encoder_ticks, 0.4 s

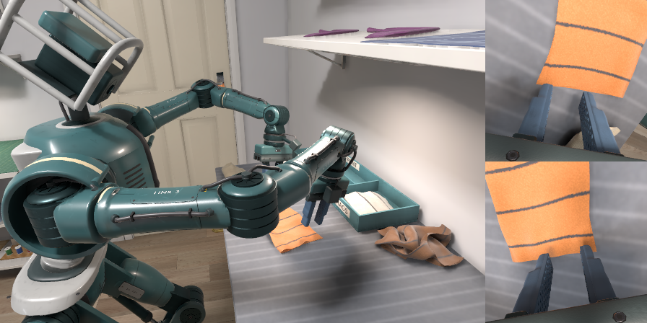R joints 92 16 -90 61 104 -98 -61, 530 -85 57, -23 7 -97, 93 30 -20, 30. L joints 105 36 -109 89 117 -78 -23, 476 140 56, -16 -19 -97, -93 -31 21, 29. Torso joints 268. Base. Camera 303 -709 498, 10 92 -39, 99 -13 -7
3093,2233,1022,2746,3229,935,1354,30,3243,2455,806,3065,3376,1163,1784,29,268,0,0,2048

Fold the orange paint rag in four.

3117,2307,1028,2883,3234,1003,1528,37,3256,2443,826,3068,3364,1163,1682,36,267,0,0,2048
